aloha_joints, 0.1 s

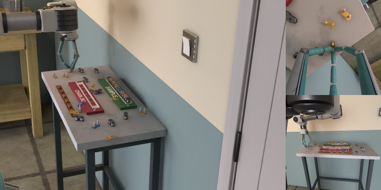R joints 93 9 -97 97 90 -83 -20, 533 116 22, 0 1 -100, -32 95 1, 5, tips 0 -12 199, 7 4 198, -7 4 198. Torso joints 344. Base. Camera 13 -1834 756, 39 83 -40, 91 -41 3
[1.630, 0.165, -1.688, 1.700, 1.570, -1.450, -0.357, 0.03, 0.000, -0.012, 0.199, 0.007, 0.004, 0.198, -0.007, 0.004, 0.198, 0.344, 0.000, 0.000, 0.000]

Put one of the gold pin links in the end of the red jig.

[1.628, 0.165, -1.689, 1.700, 1.567, -1.448, -0.357, 0.09, 0.000, -0.014, 0.200, 0.012, 0.007, 0.200, -0.012, 0.007, 0.200, 0.344, 0.000, 0.000, 0.000]
